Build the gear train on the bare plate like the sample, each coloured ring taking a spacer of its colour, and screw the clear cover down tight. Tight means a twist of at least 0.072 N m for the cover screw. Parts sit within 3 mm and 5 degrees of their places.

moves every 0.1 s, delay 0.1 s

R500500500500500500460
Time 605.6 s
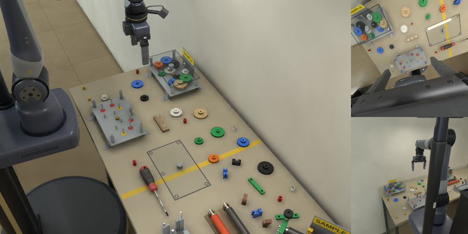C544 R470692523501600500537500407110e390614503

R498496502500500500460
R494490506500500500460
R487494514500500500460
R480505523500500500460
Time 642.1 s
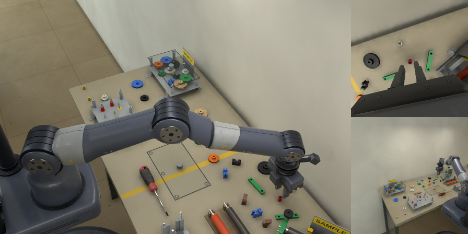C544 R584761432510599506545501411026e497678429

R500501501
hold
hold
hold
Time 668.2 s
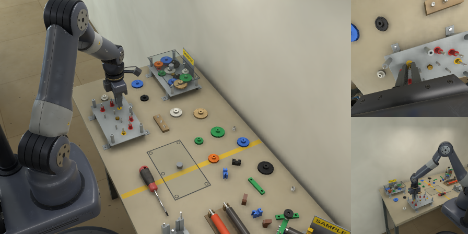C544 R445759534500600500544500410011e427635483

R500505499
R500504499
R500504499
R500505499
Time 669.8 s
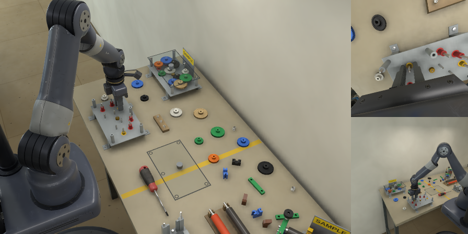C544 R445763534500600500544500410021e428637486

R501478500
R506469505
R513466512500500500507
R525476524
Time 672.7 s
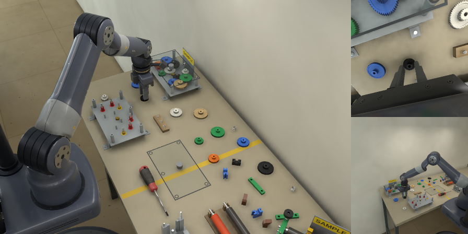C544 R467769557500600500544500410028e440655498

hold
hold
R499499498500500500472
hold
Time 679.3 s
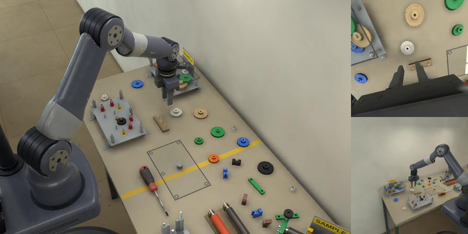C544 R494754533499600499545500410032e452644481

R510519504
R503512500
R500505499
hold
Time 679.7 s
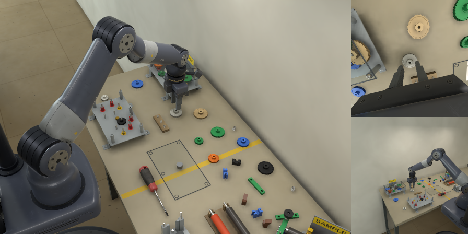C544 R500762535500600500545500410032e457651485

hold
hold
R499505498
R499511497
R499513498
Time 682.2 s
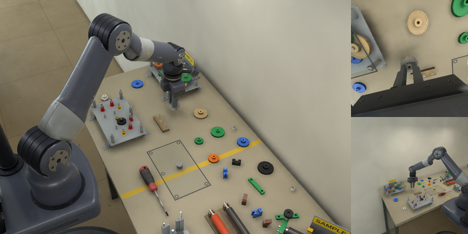C544 R496757534500600500545500410018e453646483

R456474492
R453480491
R452486491
R451489491
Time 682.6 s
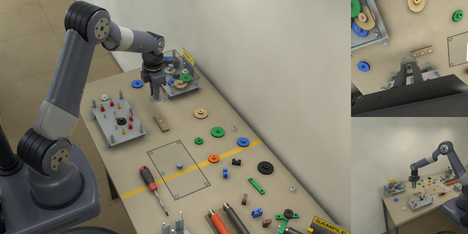C544 R478746531500600500545500410018e441634476

R449493491
R449498491
R450504491
R454510491
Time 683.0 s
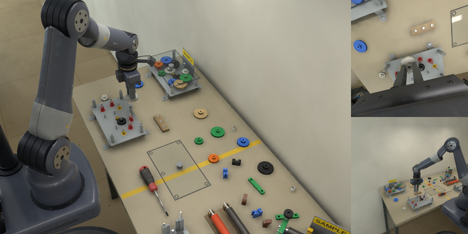C544 R456743528500600500544500410018e429627471

R467519493
R483524496
R494521498
R499513499
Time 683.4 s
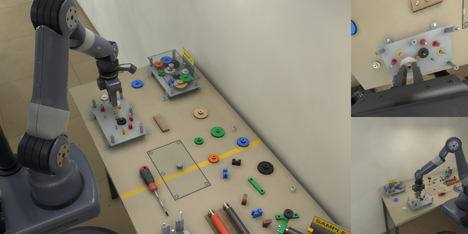C544 R441751526500600500544500410018e424627474

R500506499
hold
R500499499
hold
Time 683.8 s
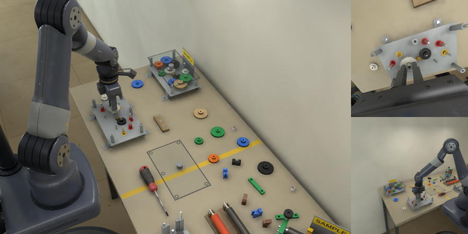C544 R441754526500600500544500410018e425629476

hold
R500500499
R500502499
R500504499
R500505499
R500505499
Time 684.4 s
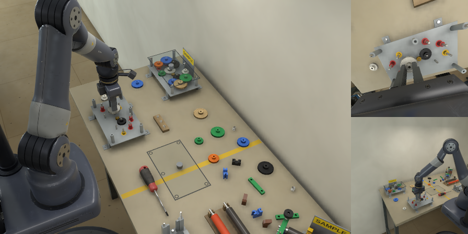C544 R441756526500600500544500410018e425629477

R500504499
R500504499
R500505499
R500505499
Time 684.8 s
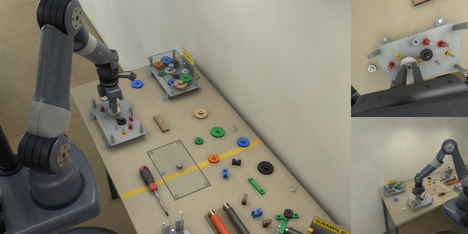C544 R440758526500600500544500410018e425630478

R500505499
R501505499
R501504499
R500502499
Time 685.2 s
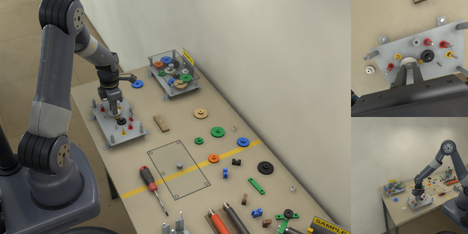C544 R441760526500600500544500410018e426632480

hold
hold
R500499499500500500510
R500499499500500500509
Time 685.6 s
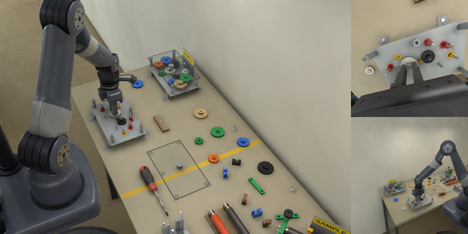C544 R441761526500600500544500410018e426632481

hold
hold
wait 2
R500490499
R502481498
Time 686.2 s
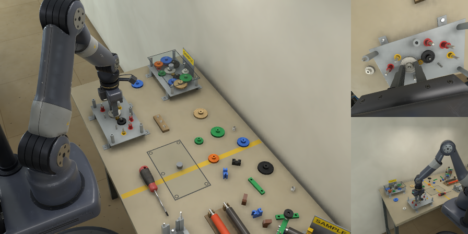C544 R441761526500600500544500410027e426632481

R510474495
R521472492
R533478488
R542487484
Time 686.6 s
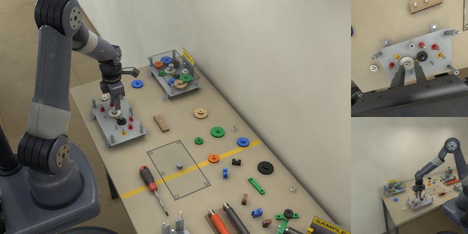C544 R445751524500600500545500410027e426627473

R547492483
R547495483
R547497482
R547499482
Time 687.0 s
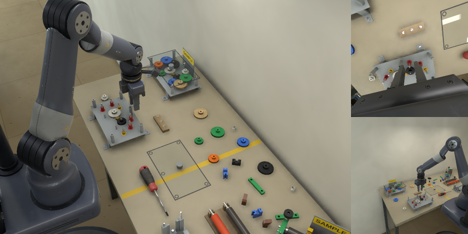C544 R465747517499600500545500410027e434626468

R546501482
R546502482
R547503483
R547505483
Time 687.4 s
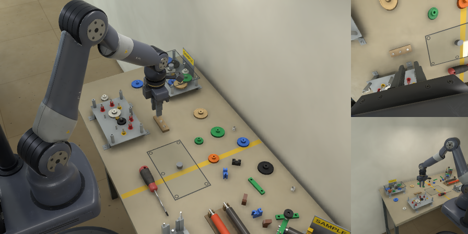C544 R486747510499600500545500410027e444629465

R546508483
R545510483
R544513483
R541517484
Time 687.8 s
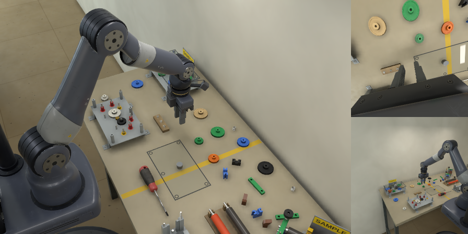C544 R506750502499600500545500410027e456635464

R532521488
R521522492
R510517496
R503511498
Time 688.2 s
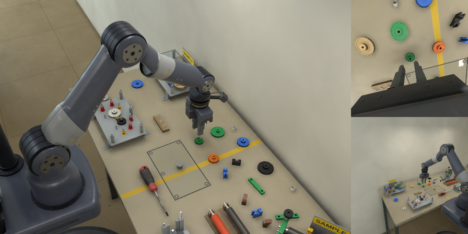C544 R521759497499600499545500410027e467644464

R500505499
R499501499
hold
hold
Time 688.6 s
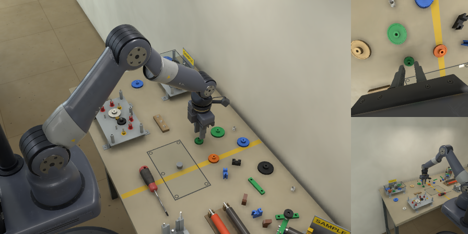C544 R522763497500600499544500410027e469646465

R499506500
R499512500
R499514500
R499511499501500500500
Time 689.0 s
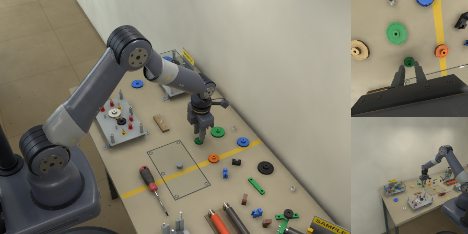C544 R522766497500600499544499410027e470648466

R499507499
R499504499
hold
hold
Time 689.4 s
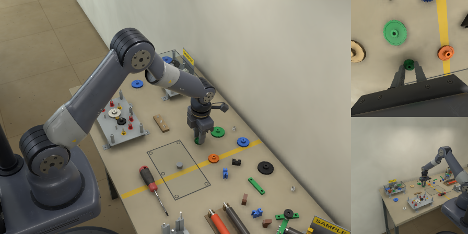C544 R521769497500600500545500410027e471650466

R500499499500500500473
hold
hold
hold
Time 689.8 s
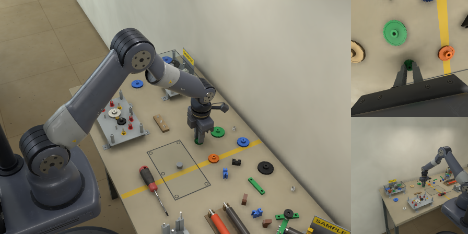C544 R522770497500600500545500410014e471650467

hold
hold
R499490499
R498479500
R491469501
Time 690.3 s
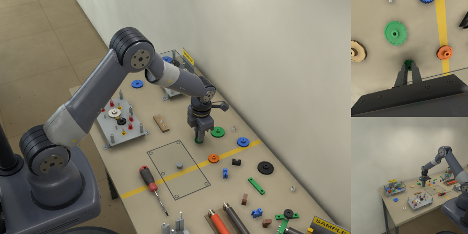C544 R522767497500600500544500410014e471649466

R484464503
R474464506
R464467509
R457473510
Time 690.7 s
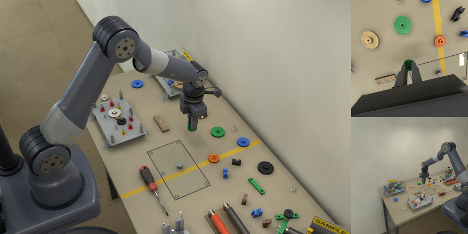C544 R513752499500600500544500410014e462639464

R455480510
R453484511
R452487512
R452490512
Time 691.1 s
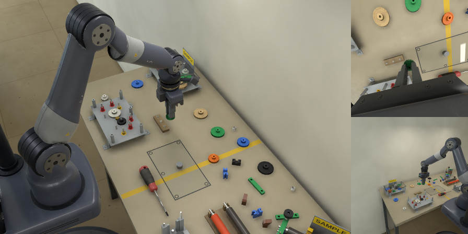C544 R493743505500600500545500410014e447629462

R451493512500500500500
R451495512
R452497512
R452499511
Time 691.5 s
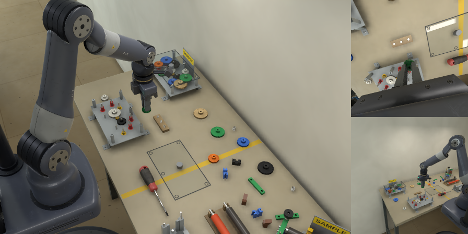C544 R471741510501600500544500410014e435624461

R451501511
R452503512
R452506512
R452510512
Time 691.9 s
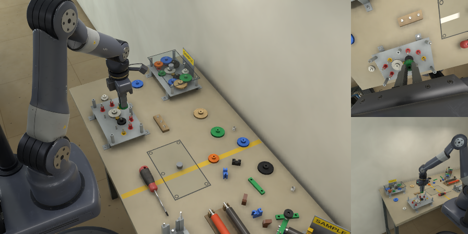C544 R449742516500600500544500410014e426622462

R457514511
R469520507
R483524504
R494520501
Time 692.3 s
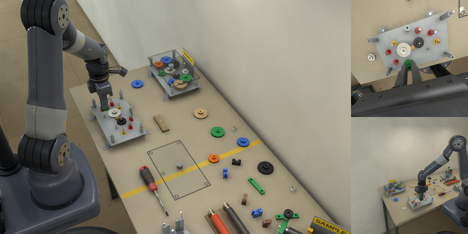C544 R433749520500600500544500410014e420624468

R499513499
hold
R500501499
hold
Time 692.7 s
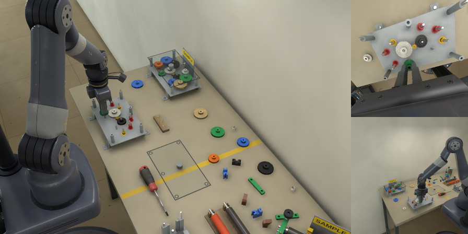C544 R432754520500600500544500410014e420626473

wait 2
R501500499
R501501499
R501502500
R501503500
R501504499
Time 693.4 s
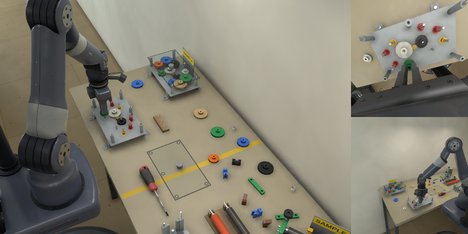C544 R432755521500600500544500410014e421627474

R500505499
R500505499
R500505499
R500505499
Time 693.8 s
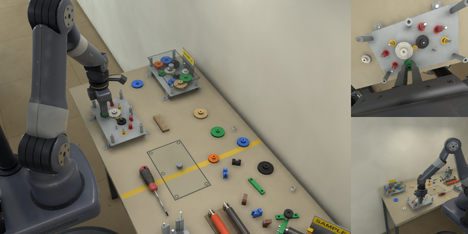C544 R432757521500600500544500410014e421628476

R500505499
R500505499
R501505499
R501505499
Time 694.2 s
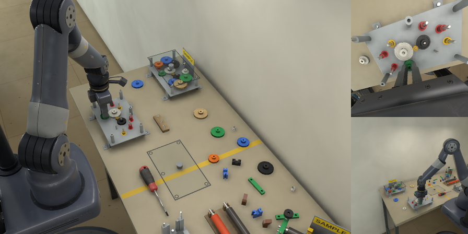C544 R432760521500600500544500410014e421629477

hold
hold
R501500499500500500510
hold
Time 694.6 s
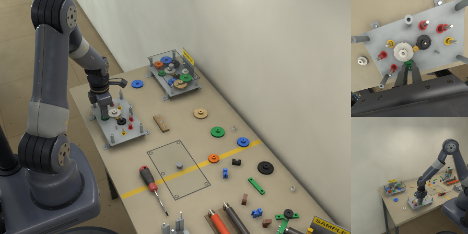C544 R432761521500600500544500410014e422630478

hold
R500499499
hold
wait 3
R500489499
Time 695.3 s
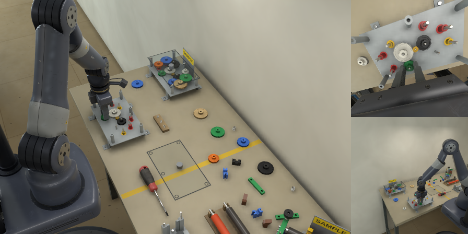C544 R433761521500600500544500410024e422630478

R502479499
R513474496
R528474494500500500506
R541479491
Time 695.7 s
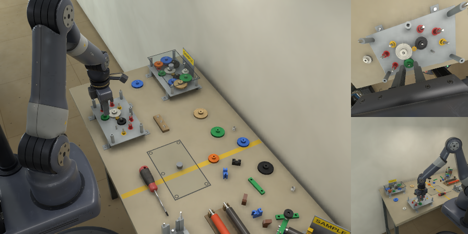C544 R435754520500600500545500410024e422626473

R549486489
R552491489
R554493489
R554495488
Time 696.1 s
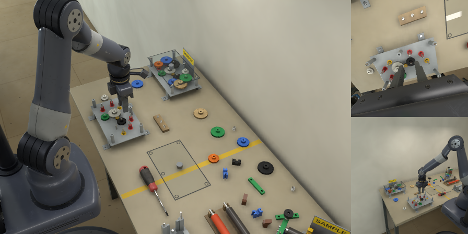C544 R455747516499600500544500410030e429625466

R553496488
R554497488
R554498489
R554498489
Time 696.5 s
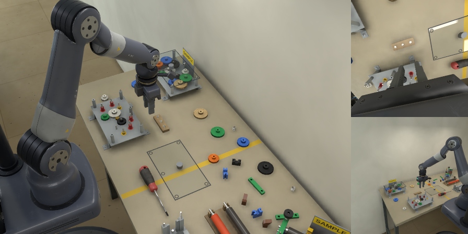C544 R479745511499600500544500410030e440627465

R553499488
R552501488
R554501489
R554502489
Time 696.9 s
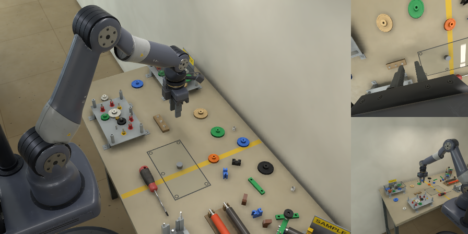C544 R503745506500600500545500410030e452633464

R553503489
R553505489
R552506489
R552508489
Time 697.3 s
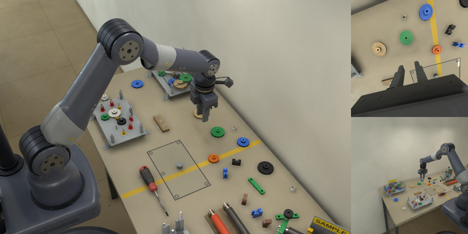C544 R527747502500600500544500410030e466643464

R552510489
R551514489
R548518489
R537521492
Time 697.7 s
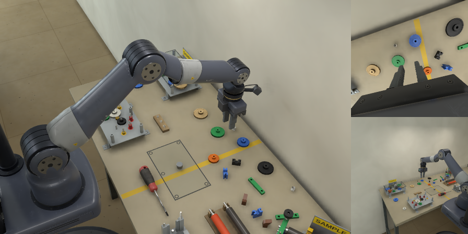C544 R550752497499600500545500410030e480659463

R526523495
R513519497
R504513498
R500505500
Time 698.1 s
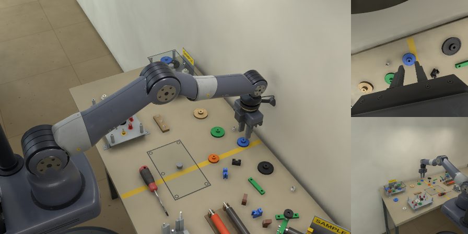C544 R562761494500600500544500410030e488675463

hold
hold
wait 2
R499506500
R498512500
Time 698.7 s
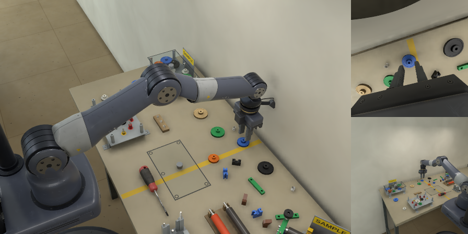C544 R562763495500600500545500410030e489676463

R498514500
R499511500
R500507499
R500503499
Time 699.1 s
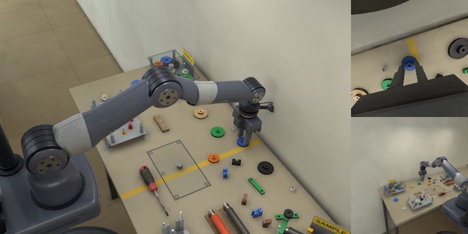C544 R562768495500600500545500410030e489679464

R499501499
hold
hold
R499499499500500500470
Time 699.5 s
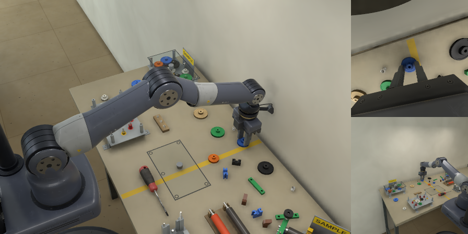C544 R562769495500600500545500410030e490679464

hold
hold
hold
hold
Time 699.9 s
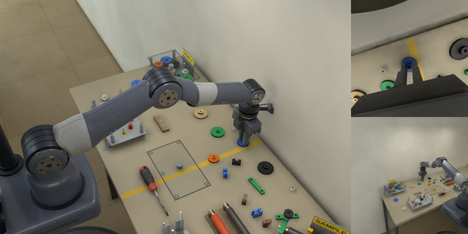C544 R562769495500600500544500410015e489679464

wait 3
R499490500
R498480500
R492468500
R483462501
R471461502
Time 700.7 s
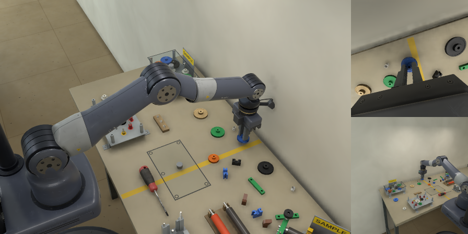C544 R561762495500600500545500410015e488673463

R462466502
R456473503
R453479504
R451483503
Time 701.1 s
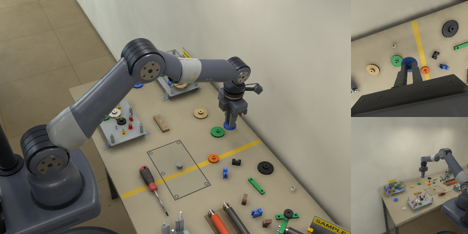C544 R545747496501600500544499410015e476652462

R449486503
R449489504
R449492504
R448494504
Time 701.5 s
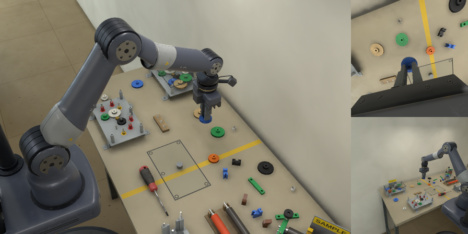C544 R523741498501600500544499410015e462638461

R448495504
R448496504
R448498503
R448500503
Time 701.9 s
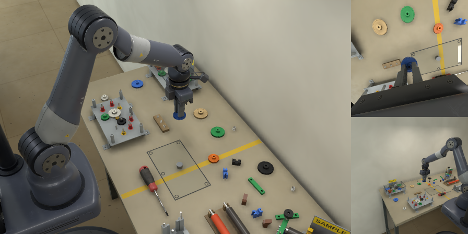C544 R500739501501600500544499410015e448628459

R448501504
R448502504
R449503504
R449505503
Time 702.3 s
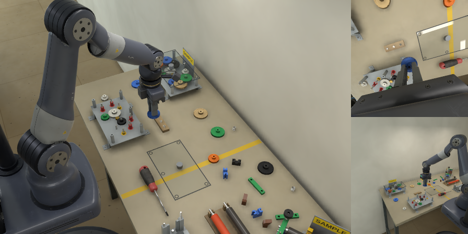C544 R477740503501600500544499410015e436623458

R449508503
R450511504
R454515504
R466520502
